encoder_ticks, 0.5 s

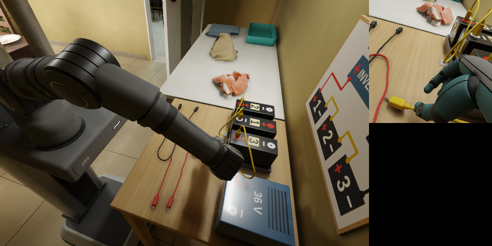R joints 9 62 16 72 34 64 -82, 491 145 55, -45 15 -88, 31 95 0, 8, tips 13 24 103, 14 54 104, 5 37 62. Torso joints 581. Base. Camera 532 -217 545, -22 67 -71, 95 32 2
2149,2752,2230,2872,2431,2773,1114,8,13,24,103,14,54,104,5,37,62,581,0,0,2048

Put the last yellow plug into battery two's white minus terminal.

2189,2705,2265,3074,2485,2573,1014,15,13,20,104,13,58,105,5,37,61,581,0,0,2048
